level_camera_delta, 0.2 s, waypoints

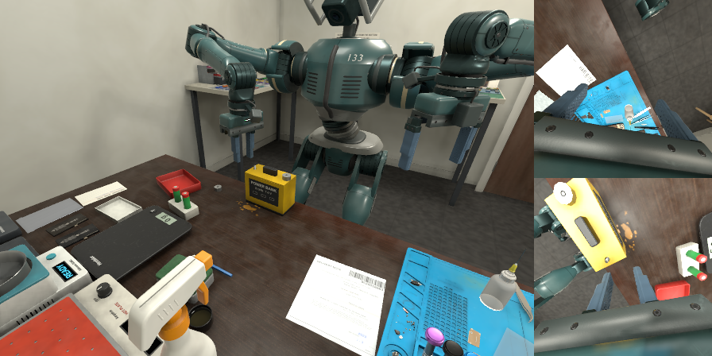R -65 293 666, -1 100 0, -75 0 -66, 34. L 316 205 449, -1 100 0, 97 0 26, 110. Base. Camera 436, 0 48 88, 100 0 0

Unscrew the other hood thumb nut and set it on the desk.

R612492442500516500500 L500500500 B500500500
